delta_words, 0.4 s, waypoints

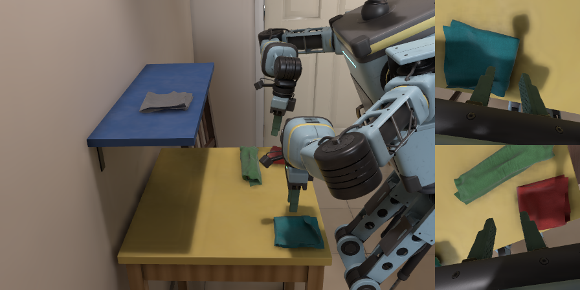R 166 572 1277, -15 99 0, 29 4 96, 37. L 173 650 962, -6 100 -1, 6 2 100, 37. Base. Camera 715, -2 44 90, 100 5 0

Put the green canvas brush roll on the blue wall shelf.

R right 0 L right 8 down 50 away 1 tipnear 2 B500500500
